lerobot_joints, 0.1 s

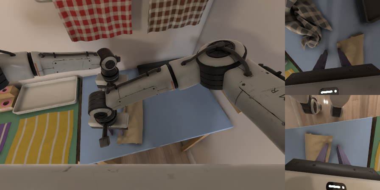R joints 81 -11 -113 86 81 -69 104, 317 115 16, 2 0 -100, 4 100 0, 37. L joints 78 26 -103 81 83 -71 -125, 490 129 16, -2 0 -100, -6 -100 0, 44. Torso joints 376. Base. Head 0 56. Camera 141 0 573, 56 0 -83, 0 -100 0
{"right_j1.pos": 80.9, "right_j2.pos": -11.2, "right_j3.pos": -112.7, "right_j4.pos": 86.4, "right_j5.pos": 80.7, "right_j6.pos": -69.0, "right_j7.pos": 103.7, "right_grip.pos": 29, "left_j1.pos": 78.2, "left_j2.pos": 25.6, "left_j3.pos": -103.2, "left_j4.pos": 81.2, "left_j5.pos": 83.0, "left_j6.pos": -71.4, "left_j7.pos": -125.4, "left_grip.pos": 34, "t1.pos": 376.0, "forward.pos": 0.0, "left.pos": 0.0, "turn_left.pos": 0.0, "pan.pos": 0.0, "tilt.pos": 55.9}

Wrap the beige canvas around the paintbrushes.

{"right_j1.pos": 80.4, "right_j2.pos": -12.5, "right_j3.pos": -112.3, "right_j4.pos": 84.6, "right_j5.pos": 80.9, "right_j6.pos": -69.4, "right_j7.pos": 103.1, "right_grip.pos": 31, "left_j1.pos": 78.2, "left_j2.pos": 26.8, "left_j3.pos": -103.1, "left_j4.pos": 81.7, "left_j5.pos": 83.0, "left_j6.pos": -71.3, "left_j7.pos": -126.1, "left_grip.pos": 34, "t1.pos": 376.0, "forward.pos": -0.1, "left.pos": 0.0, "turn_left.pos": 0.0, "pan.pos": 0.0, "tilt.pos": 55.9}
